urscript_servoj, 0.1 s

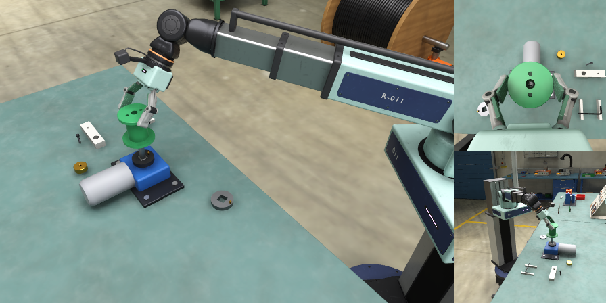R joints 19 99 98 115 32 -77 123, 794 -127 208, 50 38 -78, 60 -80 0, 78. Torso joints 655. Base. Camera 602 641 755, -3 -75 -66, -100 5 0
servoj([0.3260, 1.7202, 0.098, 0.115, 0.5624, -1.3391, 2.1427])
rq_move(47)
set_torso([0.655])
set_base([0.000, 0.000, 0.0000])

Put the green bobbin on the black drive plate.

servoj([0.3259, 1.6768, 0.096, 0.113, 0.5685, -1.3024, 2.1186])
rq_move(73)
